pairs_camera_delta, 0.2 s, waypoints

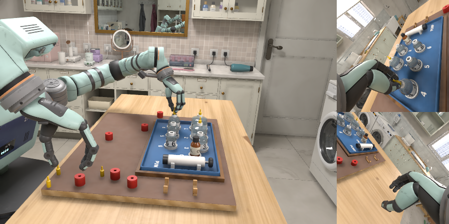R -164 81 466, -4 94 33, 100 1 9, 35, tips 13 16 104, 18 63 105, 3 63 105. L 23 -11 1013, 1 96 30, -78 -18 60, 1, tips 12 -32 104, 18 -49 105, 4 -43 104. Base. Camera 425, 4 -94 -33

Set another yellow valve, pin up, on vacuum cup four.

R: position x=+0 y=+0 z=+0 grip=-1 thumb thumb_x=+0 thumb_y=+0 thumb_z=+0 index index_x=+0 index_y=-1 index_z=+0 middle middle_x=+0 middle_y=+0 middle_z=+0 | L: position x=+0 y=+5 z=+1 rotation rx=+0.1 ry=+0.1 rz=+0.1 grip=-1 thumb thumb_x=+2 thumb_y=-8 thumb_z=-2 index index_x=-1 index_y=+8 index_z=-3 middle middle_x=+0 middle_y=+0 middle_z=-1 | base forward=+0 left=+0 turn_left=+0.0
